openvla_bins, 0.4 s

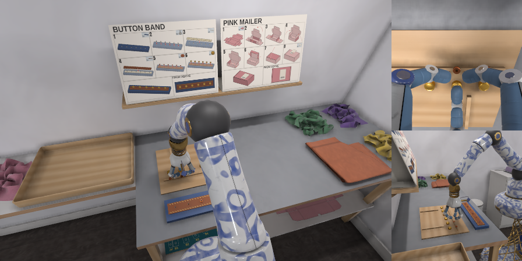R -67 199 873, 1 75 66, -96 -17 21, 19, tips 0 -18 133, 15 9 133, -15 9 133. Base. Head -15 41. Camera 769, 0 -75 -66

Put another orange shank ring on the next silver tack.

128 139 138 128 128 128 35 128 128 128 128 128 128 128 128 128 128 128 128 128 128
